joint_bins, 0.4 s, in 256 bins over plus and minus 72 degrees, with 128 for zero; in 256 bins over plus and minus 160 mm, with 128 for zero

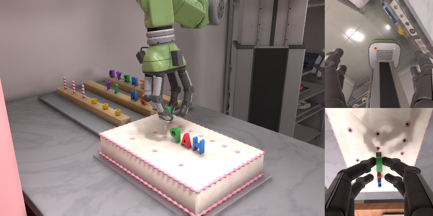R joints 24 33 18 55 143 129 -21, 615 -393 137, 12 12 -99, -69 72 0, 5, tips 18 -10 147, 18 11 147, -18 19 147, -18 -19 147. L joints -20 -45 86 71 120 148 -130, 378 86 159, 0 0 -100, 0 -100 0, 126, tips 18 74 147, 18 -74 147, -18 -74 147, -18 74 147. Torso joints 814. Base. Camera 1308 -376 414, -93 -5 -36, -4 100 -1

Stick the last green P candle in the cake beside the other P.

128 130 126 125 129 127 128 0 128 128 128 128 128 128 128 128 128 128 128 128 128 128 128 128 128 128 128 255 128 128 128 128 128 128 128 128 128 128 128 128 128 128 128 128
